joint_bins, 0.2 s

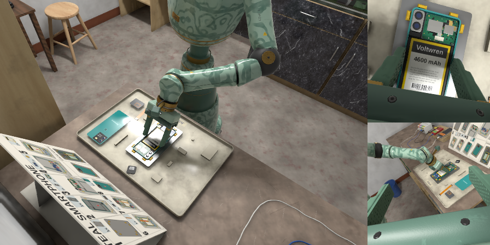R joints 50 45 -34 118 -88 70 -48, 405 -69 436, 4 95 -30, 99 -7 -10, 110. L joints 14 52 -34 97 45 -72 -102, 452 409 39, 45 19 -88, 38 -92 0, 67. Torso joints 453. Camera 662 890 748, -36 -53 -77, -86 50 6

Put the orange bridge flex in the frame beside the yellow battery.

128 128 128 128 128 128 128 255 127 129 130 131 130 125 128 155 128
